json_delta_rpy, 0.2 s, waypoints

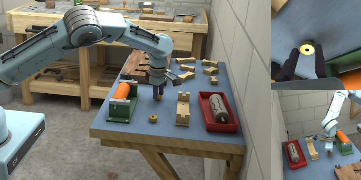R 607 275 28, 0 0 -100, -39 -92 0, 37. Camera 683 -867 571, -12 90 -42, 99 15 3

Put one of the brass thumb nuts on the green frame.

{"arm": {"position": {"x": 0.1, "y": -0.1, "z": -9.0}, "rotation": {"roll": 0.4, "pitch": 0.3, "yaw": 0.0}, "grip": 0.44}}
